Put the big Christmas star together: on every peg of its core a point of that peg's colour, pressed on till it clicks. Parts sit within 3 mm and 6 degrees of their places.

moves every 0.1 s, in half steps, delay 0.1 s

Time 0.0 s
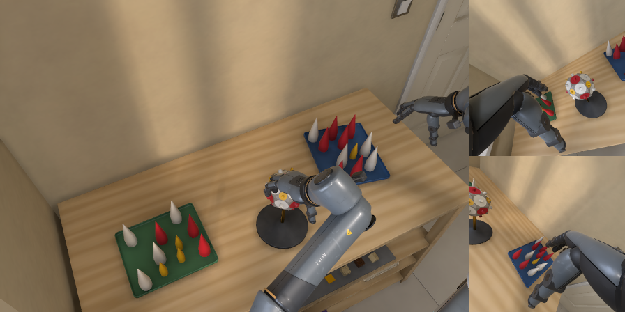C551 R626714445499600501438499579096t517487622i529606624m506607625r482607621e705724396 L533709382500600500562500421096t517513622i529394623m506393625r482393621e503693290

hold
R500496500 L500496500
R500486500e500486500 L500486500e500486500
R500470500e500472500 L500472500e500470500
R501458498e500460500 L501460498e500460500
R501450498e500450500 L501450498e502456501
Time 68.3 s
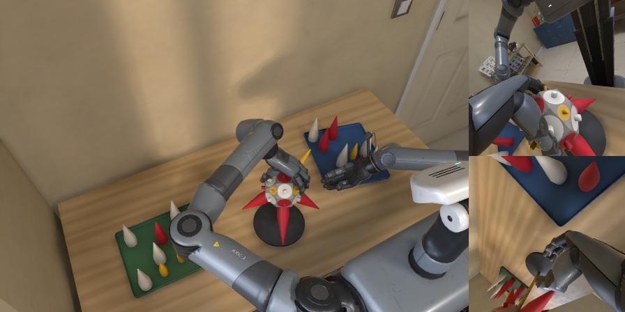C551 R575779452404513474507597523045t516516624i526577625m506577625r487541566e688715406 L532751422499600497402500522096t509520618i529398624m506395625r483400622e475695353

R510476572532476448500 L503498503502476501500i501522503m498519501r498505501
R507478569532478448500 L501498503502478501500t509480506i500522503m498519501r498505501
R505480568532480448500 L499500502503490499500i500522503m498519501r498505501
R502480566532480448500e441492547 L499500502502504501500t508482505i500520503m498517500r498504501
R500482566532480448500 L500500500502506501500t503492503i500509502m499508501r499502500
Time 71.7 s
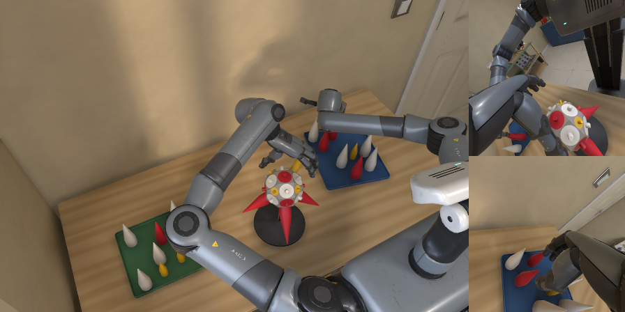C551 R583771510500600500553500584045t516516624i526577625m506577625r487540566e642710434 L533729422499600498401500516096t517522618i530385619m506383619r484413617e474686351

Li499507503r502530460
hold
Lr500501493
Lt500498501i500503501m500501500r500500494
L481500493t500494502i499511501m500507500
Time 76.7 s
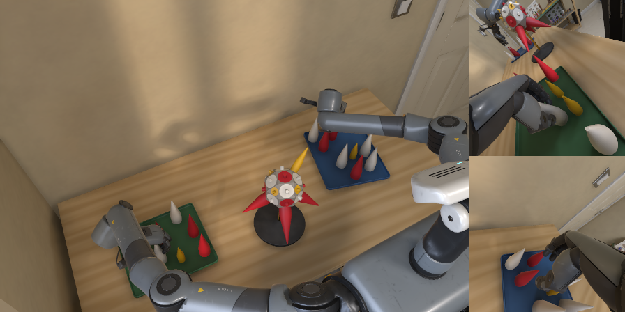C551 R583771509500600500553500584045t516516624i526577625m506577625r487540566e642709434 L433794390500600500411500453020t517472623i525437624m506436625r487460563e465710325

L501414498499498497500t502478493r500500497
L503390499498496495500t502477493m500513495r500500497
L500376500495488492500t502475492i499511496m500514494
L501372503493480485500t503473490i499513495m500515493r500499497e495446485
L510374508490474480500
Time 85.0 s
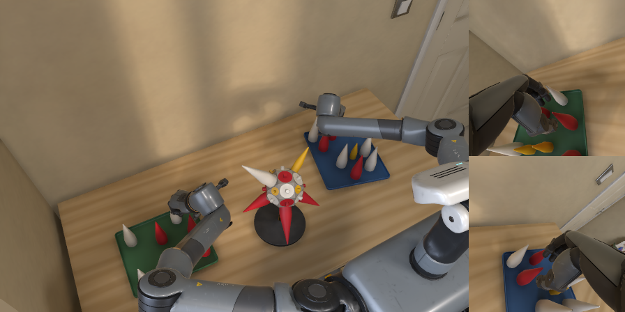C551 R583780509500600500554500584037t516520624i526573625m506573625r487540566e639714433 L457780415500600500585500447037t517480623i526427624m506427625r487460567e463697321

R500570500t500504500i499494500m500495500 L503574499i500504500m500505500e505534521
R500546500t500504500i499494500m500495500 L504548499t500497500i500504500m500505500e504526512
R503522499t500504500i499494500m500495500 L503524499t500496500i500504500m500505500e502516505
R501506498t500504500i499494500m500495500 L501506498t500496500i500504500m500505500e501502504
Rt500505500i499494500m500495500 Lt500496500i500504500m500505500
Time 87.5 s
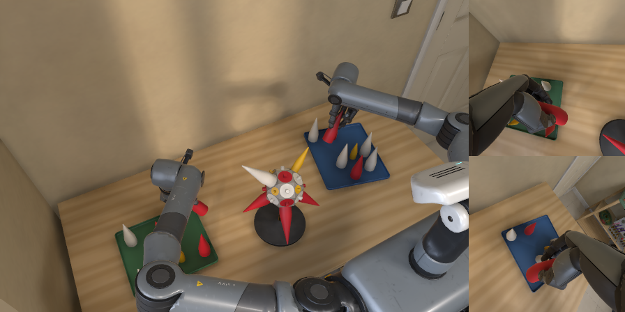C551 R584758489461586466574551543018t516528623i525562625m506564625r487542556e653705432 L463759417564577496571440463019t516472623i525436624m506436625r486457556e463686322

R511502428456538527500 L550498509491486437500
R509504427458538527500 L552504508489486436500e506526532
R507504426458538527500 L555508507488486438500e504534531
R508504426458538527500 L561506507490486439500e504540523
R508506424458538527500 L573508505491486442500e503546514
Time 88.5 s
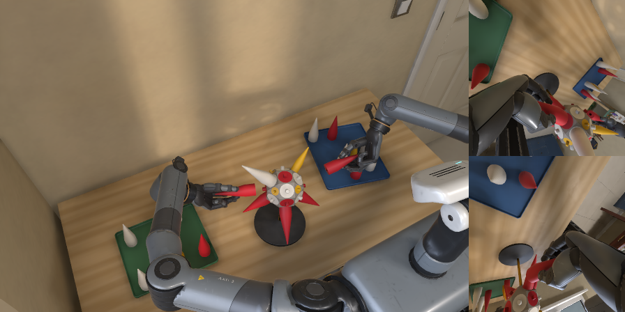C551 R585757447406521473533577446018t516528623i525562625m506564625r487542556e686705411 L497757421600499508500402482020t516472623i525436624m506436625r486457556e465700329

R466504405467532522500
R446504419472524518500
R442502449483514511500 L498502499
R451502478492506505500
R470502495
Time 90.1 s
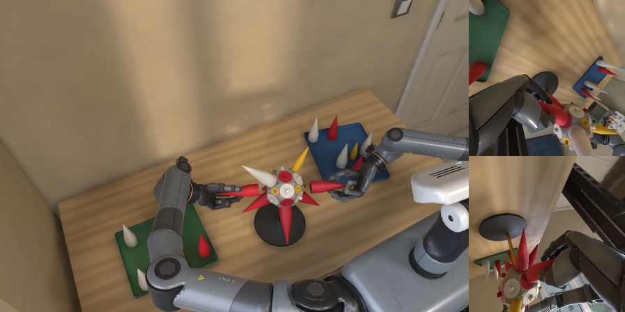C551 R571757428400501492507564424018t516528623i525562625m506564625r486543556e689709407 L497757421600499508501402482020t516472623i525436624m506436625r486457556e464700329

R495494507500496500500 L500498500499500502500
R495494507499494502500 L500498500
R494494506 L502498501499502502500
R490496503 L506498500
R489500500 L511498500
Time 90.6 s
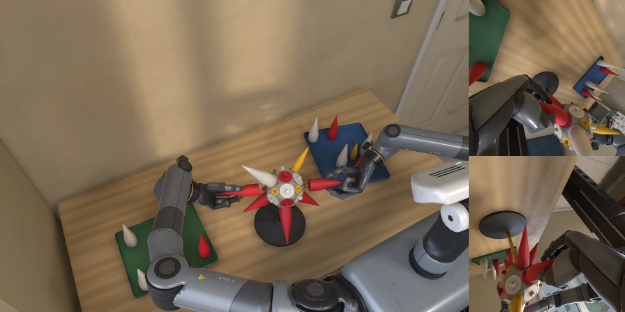C551 R569756430401500489509564424018t516528623i525562625m506564625r486543556e687711408 L497757422600501507502401483020t516472623i525436624m506436625r486457556e464699329

R490500498502500501500 L513500500
R490500498 L513500500
R488500498 L513500500m500517492
R487500500 L510500502
R489498500 L510500502
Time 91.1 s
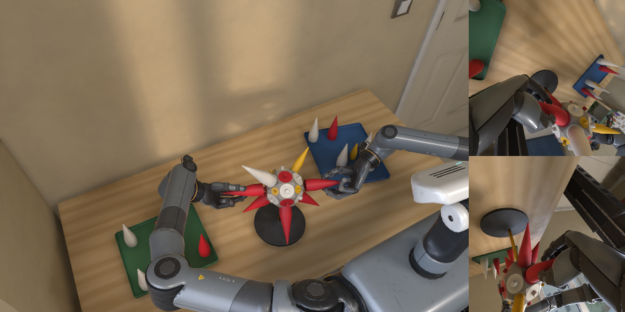C551 R566756429401500489509565424018t516528623i525562625m506564625r486543556e685713410 L501757422600501507502401483020t516472623i525436624m506436625r486457556e464699329

R489498500 L513498500
R490500498 L513498500
R490500498 L511500500
R487500500 L516500502500500500500
R483500500 L521500501
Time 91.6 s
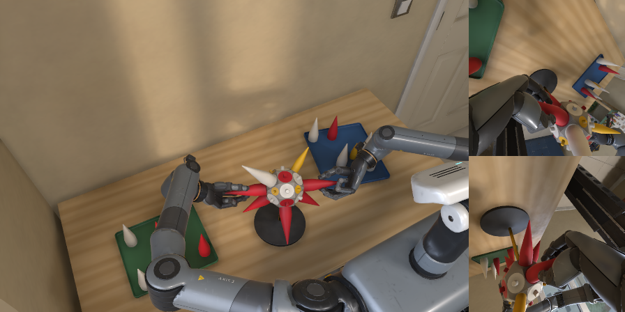C551 R564756429401500488509565424018t516528623i525562625m506564624r486543556e684714411 L502757422600501508503402483020t516472623i525436624m506436625r486457556e464699329

R479498499 L523500502
R475496497t504528490m500486494 L526500503
R499498502 L500500500m500515494
L500500500501502498500
R497500501
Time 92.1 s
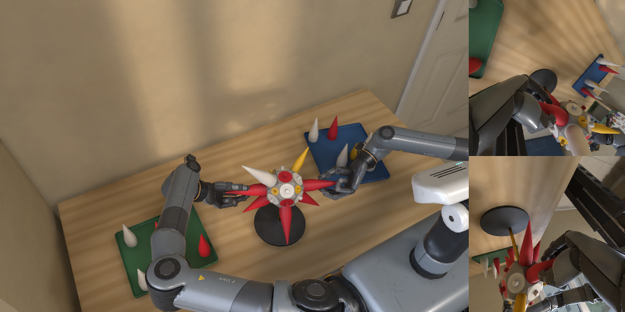C551 R564756429401500489509565424018t516528623i525562625m506564625r486543556e684714410 L502757422600501508502401483020t516472623i525436624m506437625r486457556e464699329

hold
L500502500
hold
R499500502
R504498501 L496502501
R506498502 L494502500
hold
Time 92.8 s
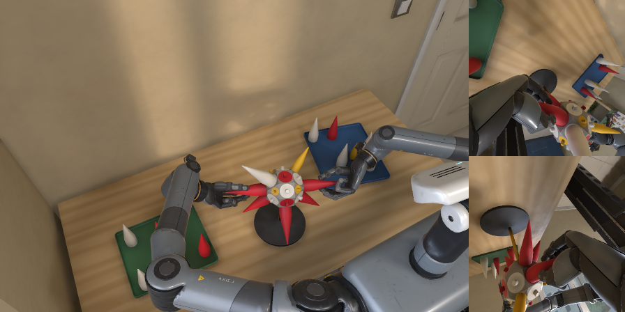C551 R564756429401500489509565424018t516529623i525562625m506564625r486543556e684714410 L502757422600501508502402483020t516473623i525437624m506437625r486457556e464699329

hold
R501500503t502514496i499492497m500492497 L496500499t501485496i500506498m500508497
Rt500499500i500499500m500499500 L494500500t500501500i500501500m500501500
R520500503i500501500m500501500 L475502497i500499500m500499500
R545500506t500499500i500501500m500502500 L451502495t500501500i500499500m500498500
R578500507503498499500t500498500i500502500m500502500 L419500494500500506500t500501500i500497500m500497500
R600500513506492494500t500496500i501506500m500504500r500499502 L400496494501502515500t500503500i500495500m500494500r500501502
R598500540519480488500t500491501i501511500m500509500r500499505 L403494499502506535500t500508500i501490500m500490499r500501505
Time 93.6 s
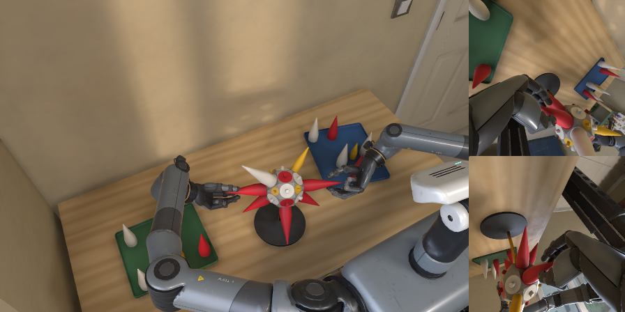C551 R577756430401502488510566425023t516526623i525565625m506567625r486543556e691705405 L489757421600505508506402483024t516475624i525434624m506434626r486457556e465700330

R583500566533468480500t501491501i501512500m500510500r500499505 L415496506504508553500t500509500i501490500m500489499r500503506e499458508
R561500579539464476500t501493500r500499505 L428496512505508561500r500502506
R545500580542462473500r500499505 L438498514504510565500t500503500m500497500r500501505
R535500574542460473500r500499504 L445498512503510567500r500500504
R531498568542460471500r500499503 L449498511505508568500
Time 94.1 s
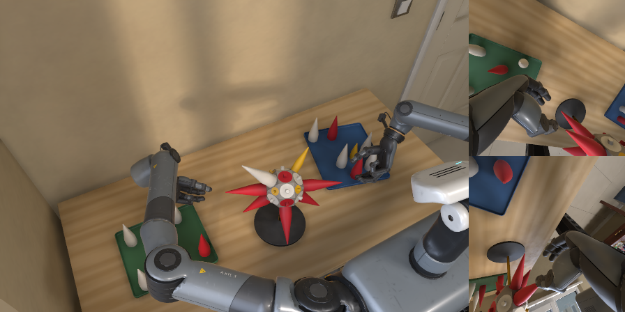C551 R595757446409525466540579453044t517517623i526577625m506577625r487541563e688702409 L469758422588547501546414478044t516484624i526424624m506423625r487460564e465691331

R528498565544460471500 L453502513506508566500
R526498563544460471500 L453504513504510565500
R523500561544460471500 L452508515504510565500
R521500561544462471500 L452516515506510566500
R521500559544462473500 L452526515505508562500
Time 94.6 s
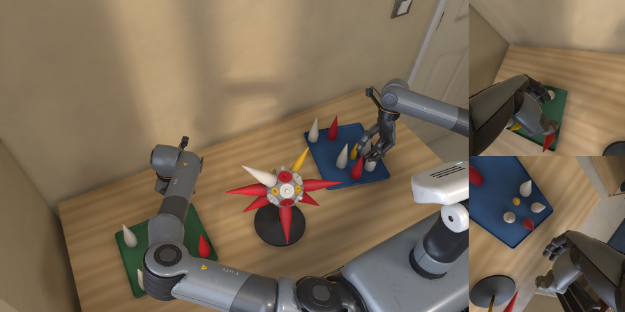C551 R604758463437563454568573505044t517517623i526578625m506577625r487540566e680703417 L453760425545589498585457470044t516484624i526423624m506423625r487460566e465685330

R521502559544460473500 L455536513505508557500e503514516
R523506559544460471500 L469546510504508542500e503518516
R523508561544460471500 L485548507505506527500
R524512564544460473500 L493532502503502514500
R527518567544462473500
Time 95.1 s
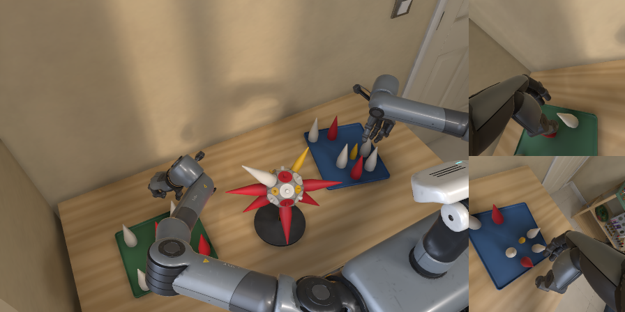C551 R613760482475593471571537560044t517517623i526578625m506577625r487540566e676703420 L441771428501600499593499462044t516484624i526423624m506423625r487460566e465690333

R530526570541464474500 L502500501
R531536568536468477500
R521544552527476484500
R512546532518484492500
R505528515
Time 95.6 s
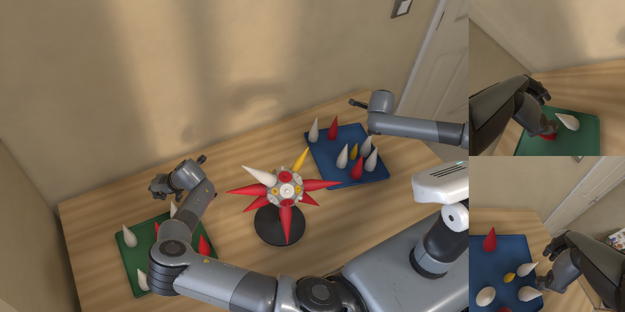C551 R621769499499600497555503584044t517517623i526578625m506577625r487540566e676707420 L441772428500600500593500462044t516484624i526423624m506423625r487460566e465690333

R501510503
hold
hold
hold
hold
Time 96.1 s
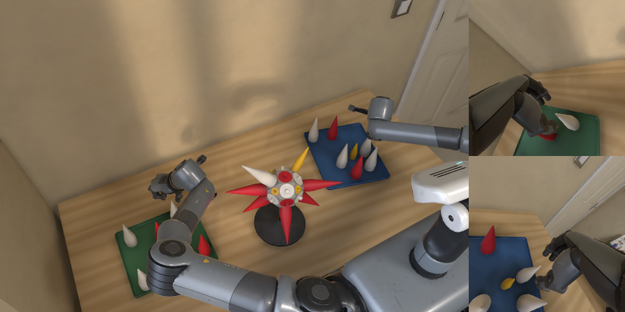C551 R622772500500600500553500585044t517517623i526578625m506577625r487540566e676708419 L441772428500600500593500462044t516484624i526423624m506423625r487460566e465690333

hold
R501528509t500505500i499494499m500494499 L498532499t500494500i500505500m500505500
R503558516 L497566501
R500580513i499494500m500494500e481532506 L497588501m500505500
R500584506503500499500t500504500i500496500m500495500 L499588504t500495500i500504500m500505500
R499568502i500496500m500495500 L500572500t500496500i500504500m500505500e510534520
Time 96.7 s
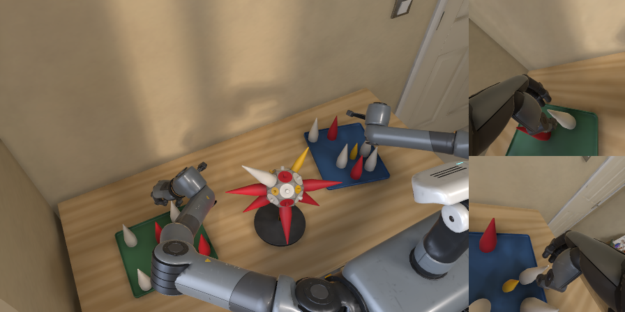C551 R622783502500600499553501585034t517521623i526572624m506572624r487540566e673713420 L441783428500600500593500462034t516479624i526428624m506428625r487460566e466697336

R501546498t500503500i500495500m500495500 L501548498t500496500i500504500m500505500
R503522497t500503500i500496500m500495500 L501522498t500495500i500504500m500505500
Rt500504500i500496500m500495500 Lt500495500i500504500m500505500
Ri500495500m500495500 Lt501500500i500499500m500505500
Rt500499500m500500499 Lt501498500i500501500m500501500
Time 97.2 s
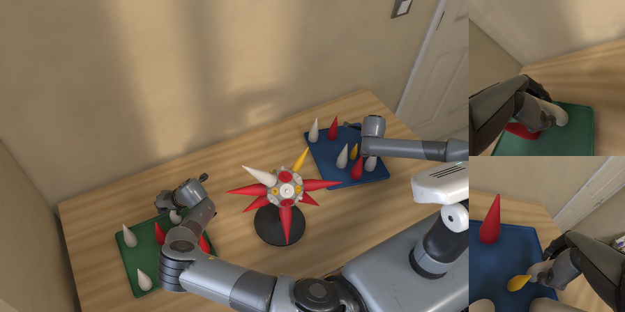C551 R622794503501600500554499584024t517525623i525565625m506565625r487540566e671718420 L441795429500600500593500462023t516474624i525433625m506435625r487460566e468703339

Ri500495500m500501499 Lt501487497i500505499m500504498r500500499
Rt500502500i500499500m500498500 Lt501478493i499510497m500508496r500500497
Rt501514497i500496498m500493498r500500499 Lt501481494
Rt502522494i499492497m500489496r500500497 Lt502480494i499510497m500510496r500500497
Rt502519495i499493497m500491496 Lr500500497
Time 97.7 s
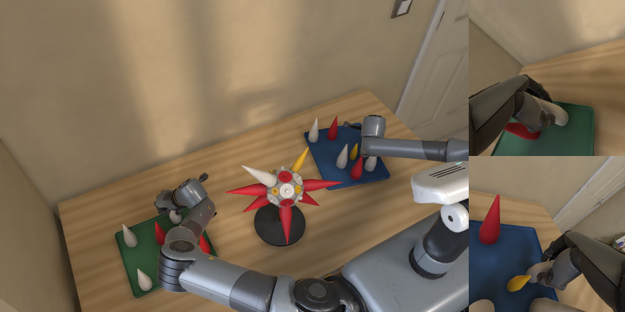C551 R622794503501600501554499584021t517525624i525562625m506563625r487540566e671718420 L441795429500600500593500462020t516471623i525433624m506436625r487460564e468703339

Rt502520494i499491497m500490496r500500497 L500500500r500500497
R500496500t501520494m500489495r500500497 L500496500r500500497
R500472500t502521494 L500476500
R500442500499500502500i499490497r500500497 L500450500500498500500r500499497
R500408500494500504500t502522493m500488495 L503428497498488499500
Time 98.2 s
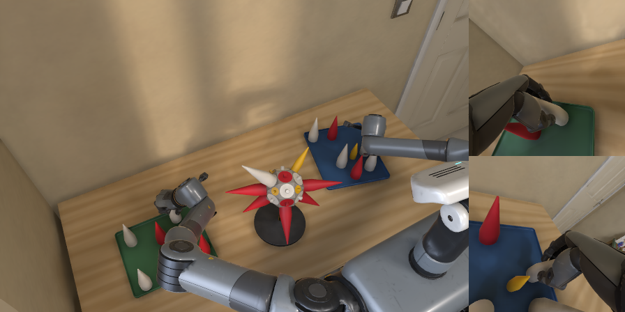C551 R622789503500600501553499584019t517527623i525561624m506563625r487540561e673715420 L441791429500600500593500463020t516471623i525433624m506436625r487460560e467700338

R500386500488500509500r500501497e522440499 L508418496499474497500
R491380495479500518500t502525492i499489496m500487494e516436502 L511426498499460491500t503479493i499511497m500510495r500499499
R473390486466500528500t503527490i499487495m500485493r500501498 L516444497499448485500t503476492i499512497m500512495
R447426470457498536500r500501499 L520454497499444478500t504474490i499513496m500513494r500499499e508480520
R425460456452498540500r500501499e489490507 L525456494499446472500t504473490i499514496m500514494r500499499e507478517
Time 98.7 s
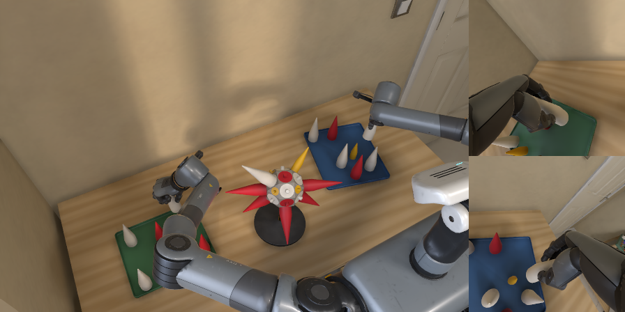C551 R618761500483597482551524582018t517527623i525561624m506563625r487541557e675702421 L444773428508600502600492496020t516471623i525433624m506436625r487458557e468693340

R416482449451498542500t503527491r500501499e472510518 L534458487503448469500e503480503
R418490449451498542500 L542464477503448467500
R420496450451500542500 L549470469505452462500
R421502448451500542500 L553480464507456458500
R417504447451498542500 L552482461508460454500
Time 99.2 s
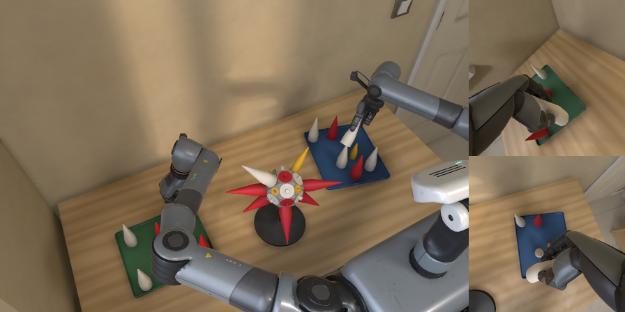C551 R595756485451566444530574560018t517527623i525561624m506563625r486542556e667708425 L456763423535592516584461539020t516471623i525433624m506436625r486457556e466688335

R414506443451498542500 L552484457511464451500
R412506438453500541500 L552486451512470449500
R408506431454500539500 L553488441513474447500
R408506424461500533500 L557492429513478445500e494484411
R415504425472500526500 L563498421515480446500e501480403
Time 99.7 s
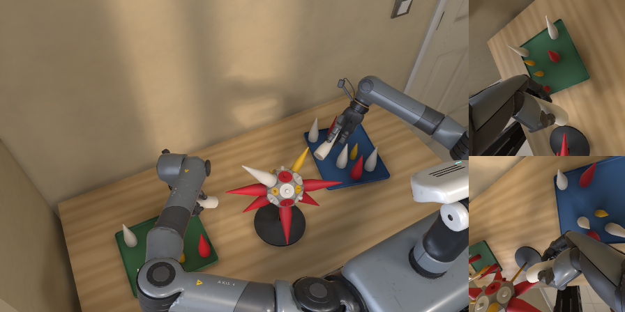C551 R572756470436519425499597526018t517527623i525561624m506563625r486542556e660718426 L470759412561570538548429552020t516471623i525433624m506436625r486457556e463687319

R434504436484500515500 L572502420515480448500e508480407
R456502452494500506500e499512496 L580502425514478450500
R480500474 L586500440514472450500
R496500492 L590500458513470452500
L589500483509470457500
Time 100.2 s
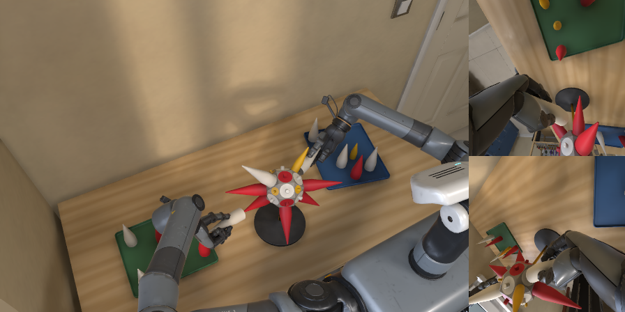C551 R557755455436500423487598512018t517527623i525561624m506563625r486542556e657724425 L493757393573525564492411544020t516471623i525433625m506436625r486457556e466680292

L583500505507474462500
L565500519504484476500
L544500526502492488500
L521500518
L508500507
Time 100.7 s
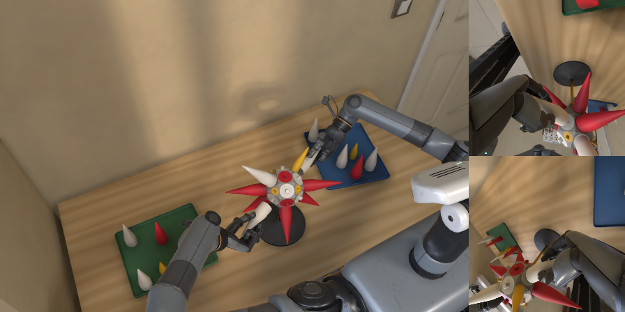C551 R557756455435500424487598512018t517527623i525561624m506563625r486542556e657724425 L510756396565505576465413536020t516471623i525433625m506436625r486457556e465683293

hold
hold
hold
hold
R499500497
R496498494 L500498500497502501500
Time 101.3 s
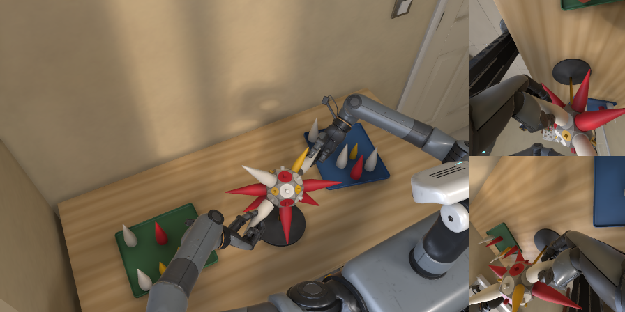C551 R557756455435500424487598512018t517527623i525561624m506563625r486542556e657724425 L511756397565505576465413536020t516471623i525433625m506436625r486457556e465683294

R495496492 L501496503
R493498489500498500500 L504498506
R493500491 L505500508
R493500491 L507500509
R493498491 L507500509
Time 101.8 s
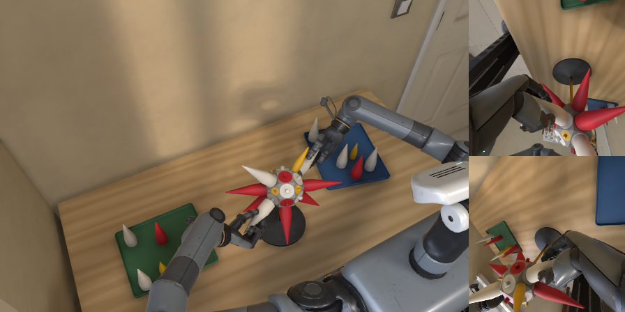C551 R555755453436501423487598512018t517527623i525561624m506563625r486542556e657725425 L511756398565506575466414537020t516471623i525433625m506436625r486457556e465683295

R493500491 L508500507
R493500491 L508500507
R493498489 L508498507
R493498491 L508498507
R493500491 L507500509
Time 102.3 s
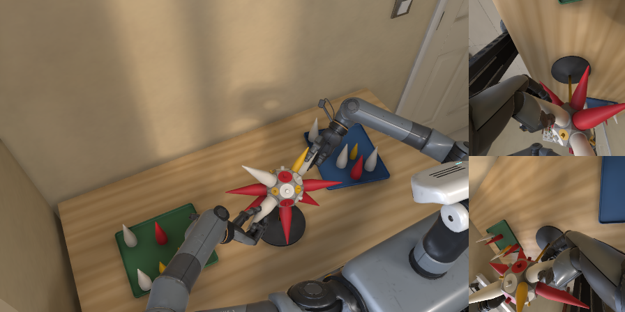C551 R553755450436501423487598512018t517527623i525561624m506563625r486542556e657725424 L513756400565506575466414537020t516471623i525433625m506436625r486457556e464684297

R493500491500500500500 L507500509
R490498486 L510500512
R487498483t504527491i499489496m500484493 L514500516
R484500479 L515498516500502500500
R501500503t503527491i499488496m500485494 L500500500500500500500
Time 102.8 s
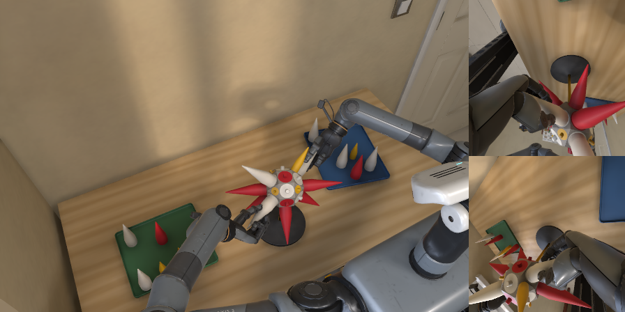C551 R553755450436502424488598513019t517527623i525561624m506563624r486542556e657725424 L514756401565507575466414537020t516471623i525434624m506437624r486457556e464685298

hold
R500500500
L502500501
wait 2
R503500503 L501500498
R504500506 L498500495
R506500506
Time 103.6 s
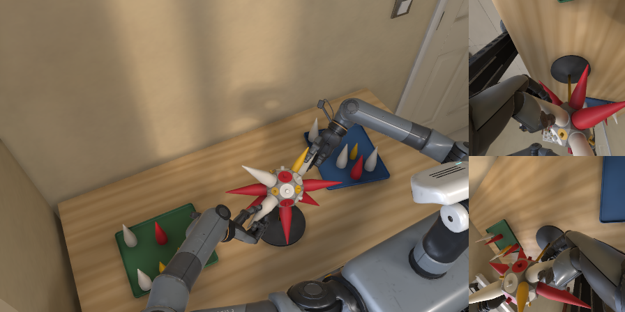C551 R553755450436501423487598512018t517527623i525561624m506563625r486542556e657725424 L514756401565507575466414537020t516471623i525434624m506437625r486457556e464685297

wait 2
R503500503t501514496i499493498m500492497 L501500498t502485496i499507498m500507497
Rt500499500i500499500m500499500 L499500496t500500499i500501500m500501500
R514500516i500501500m500501500 L487500483500502500500t500501500i500499500m500499500
R529500532t500499500i500502500m500502500 L472500466t500501500i500498500m500498500
R547498553504498501500t500498500i500503500m500503500 L453498449504506508500t500502500i500497500m500497500
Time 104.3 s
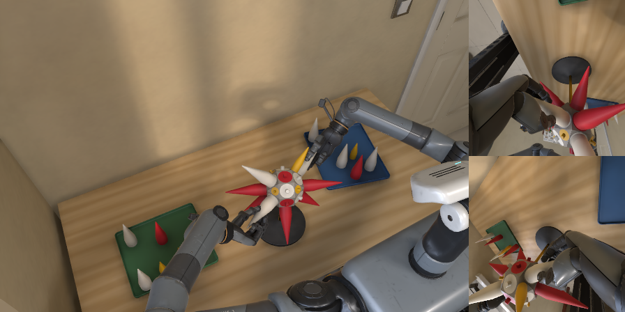C551 R556755454436501423487598512021t517526623i525562624m506564625r486542556e657725424 L511756397566507575466414538022t516473623i525433625m506436625r486457556e465683294

R557498567508494501500t500495500i501507500m500507500r500499503 L443496441507512517500t500505500i501495500m500493500r500501502
R555498565525482502500t500491500i501512500m500511499r500498506 L447490453513524528500t500506500i500495500m500493500r500502506
R546498555538468505500i501512500m500510499r500498508 L453488470518536538500t501504500i500498500r500502508
R539498546546462508500 L453486483521542542500
R532498535548462509500r500500504 L453486489524542540500m500499500r500500504
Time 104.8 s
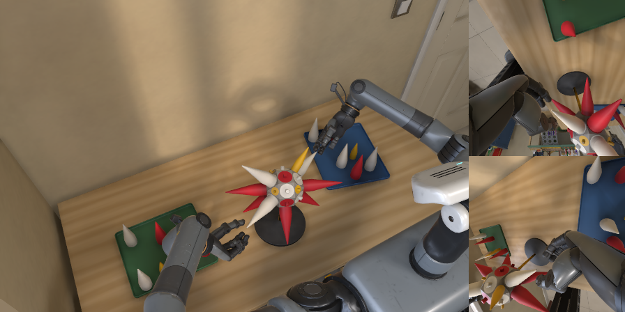C551 R569755468450516415480593530041t517518623i526575625m506576624r487540563e654721427 L499754386578517561496405531034t517478623i526428625m506429625r487460563e469677287

R530498528549464507500 L450484492526544539500r500500503
R529498521549464507500r500500502 L451482495527544537500
R527498520548462509500 L449482499526544535500
R527500520548462509500 L447484500526546533500
R527502520546464508500 L446486502526546533500
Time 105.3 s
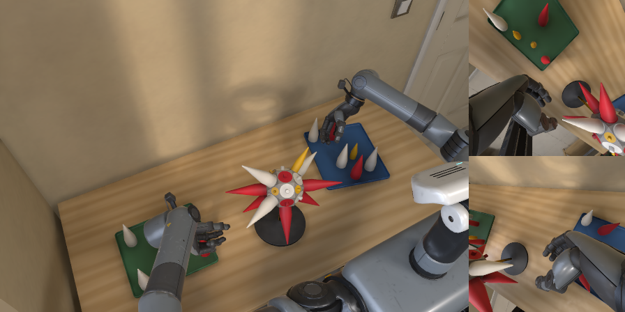C551 R579756476480557420455567559044t516516623i526577625m506577624r487540567e656717428 L483750383588538528540409496034t517479623i526428625m506428625r487460567e470676286

R527502518547464506500e533486491 L447488504525546532500
R526502516547464506500 L450492508524546534500
R529504515548464509500 L452496508523546536500
R531506515548462509500 L456500510523546536500
R531510515546462508500 L462504512523546536500
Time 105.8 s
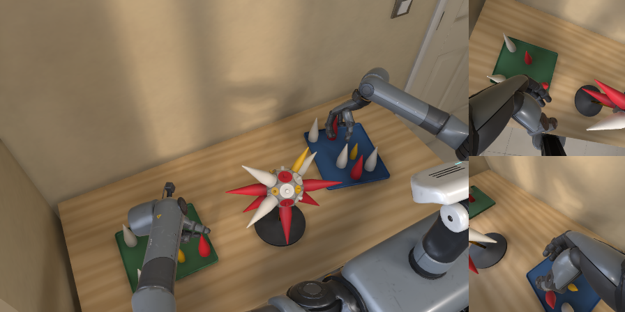C551 R587759482498587450430534563044t516516623i526577625m506577624r487540567e666715424 L469749384578562501556430455034t517479623i526428625m506428625r487460567e468677288

R530514517546464508500 L466510513523546536500
R533520516546464508500 L467512516525546537500
R533528514544466507500 L469514514525544537500
R529536513540468508500 L473518511525544537500
R522540510530476506500 L475522510525546537500
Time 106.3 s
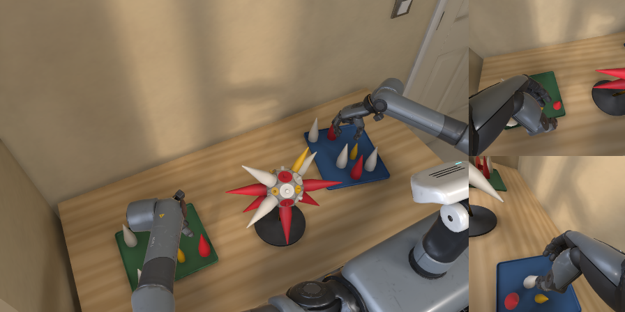C551 R596765488501600491410505544044t516516623i526577625m506577624r487540567e677716416 L459753388549586489547463419034t517479623i526428625m506428625r487460567e468678289

R511540504518486502500 L475526510525546537500
R506526502510494502500 L477532511523546536500
L478536509521546535500
L480542503520544533500
R498498499 L482546502517542530500
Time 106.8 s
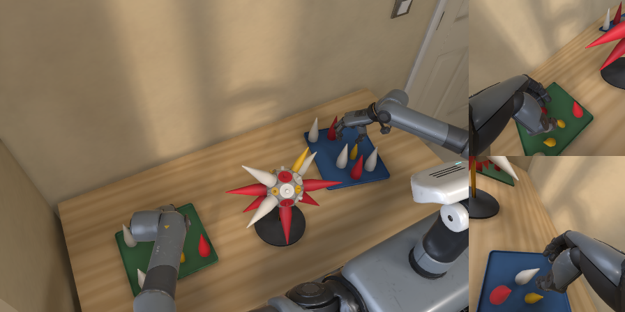C551 R598771489500600501408500538044t516516623i526577625m506577624r487540567e679718414 L452762390517598493517491402034t517479623i526428625m506428625r487460567e467680289

L487546502513532524500e495512509
L489542500509520516500e495510507
L496524501e498504506
L498508499501502503500e499502502
L500498500
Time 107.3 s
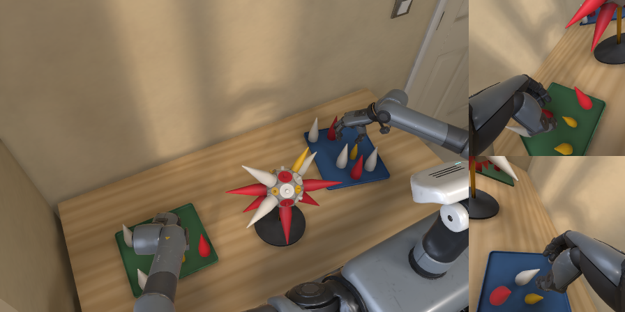C551 R597771489500600501408500538044t516516623i526577625m506577624r487540567e679718414 L449771391500600500496500400034t517479623i526428625m506428625r487460567e466683290

hold
hold
hold
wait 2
R500532500t500505500i500495500m500495500 L504536501t500496500i500505500m500505500
R500564500497500501500 L506574502
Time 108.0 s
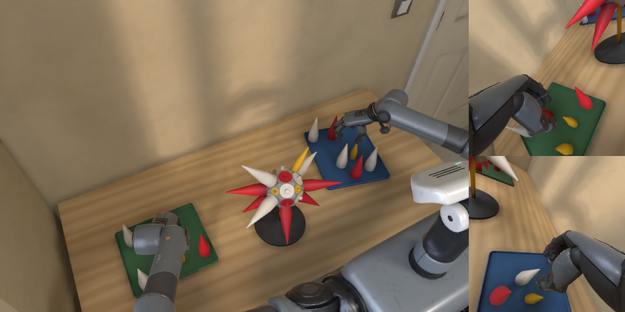C551 R598771489500600501408500538044t516516623i526577625m506577624r487540567e679718414 L449771391500600500496500400034t517479623i526428625m506428625r487460567e466683290

R497584501t500505500i500495500 L503598503t500496500i500505500m500505500
R495584502t500504500i500495500m500495500 L501600504t500496500i500505500m500505500
R498572499t500504500i500495500 L502584501i500505500m500505500
R500548500t500504500i500495500m500495500 L501556498t500497500i500505500m500505500
R501524498t500504500i500495500m500495500 L501528496t500497500i500505500m500506500
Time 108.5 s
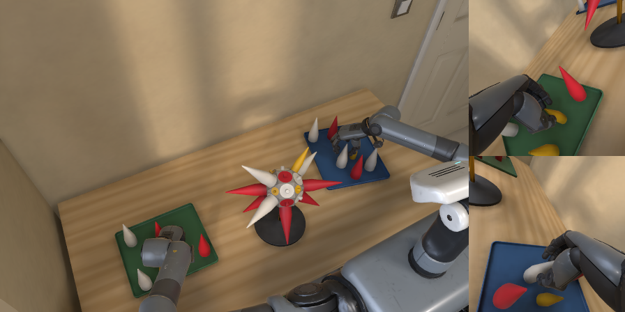C551 R597791489500600499408500538030t517523624i526569625m506570624r487540567e674727413 L450794392500600500496500400021t517473623i525436625m506436625r487460567e464696296

Rt500504500i500495500m500495500 Lt500496500i500505500m500506500
Rt500504500i500495500m500495500 Lt500496500i499505500m500506500
Rt500499500i500500499m500495500 Lt500501500i500501500m500506500
Rt501511497i500495498m500496498r500500499 Lt500495499i500503499m500503499
Rt502522493i499490497m500493496r500500497 Lt501483495i499508497m500506496r500500498
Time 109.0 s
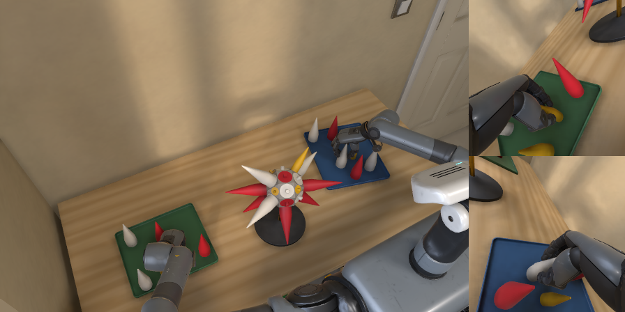C551 R597794489500600499408500538023t516524624i525564624m506563625r487540567e674728413 L450798391500600500496500400013t517472624i525441625m506444626r487460567e464698297

Rt502524493m500493496 Lt502477493i499510496m500507495r500500497
Rt502520494r500500497 L500500500t502479493m500509495
Ri499489497m500490496r500500497 Li499511496m500511494r500500497
Rt503520494r500500497 Lt502480493i499512496r500500497
R500496500m500489496r500500497 L500496500t503479493m500512494
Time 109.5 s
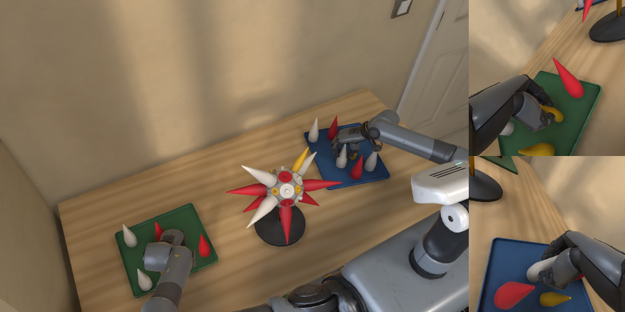C551 R597794489500600499408500538020t516528623i525564625m506564624r487540562e674728413 L450798391500600500496500400010t517469623i525442625m506443625r487460563e464698297

R500476500t504521493i499488496r500500497 L500474500r500500497
R500450500t504522493m500489495 L499448502t503478492i499513495
R502420501502498501500t503522493i499487496m500489495r500501498e519460507 L505424504499502497500t503477492m500512494r500499497
R503398499501496503500r500501498 L507410509500506494500
R503382499503490510500t503524492i499486496m500488495 L509408516503514491500t503475491i499514494m500513493r500499498
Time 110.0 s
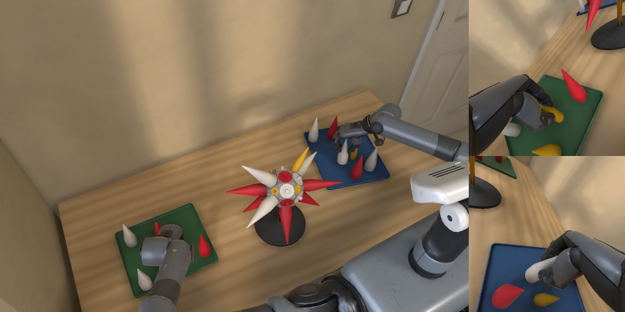C551 R597781489499600500407499538017t516529623i525563624m506563624r487541558e678721414 L450785392501600500495500400010t517468623i524442625m506443625r487459559e464690294

R501378498503484514500t504525491i499486495m500487494r500501499 L511412521507522488500t503473489i499515494m500515492r500499498
R497378490506478519500t504526491i499485495 L512408526512530485500
R493382478508472524500r500501499 L515402529518536485500t504473489r500499499
R488392457509470529500 L518400528524542487500e498492510
R480404438508468531500 L520398526529546489500e496496516
